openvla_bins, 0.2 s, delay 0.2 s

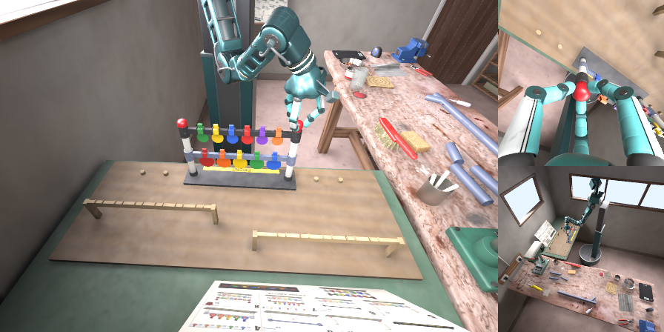R 140 -121 629, 2 70 71, -100 2 1, 23, tips 0 -19 151, 17 10 152, -18 10 151. Base. Camera 612, 1 -71 -71

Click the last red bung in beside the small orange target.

128 128 128 128 128 128 45 128 122 130 136 133 131 121 132 131 128 128 128
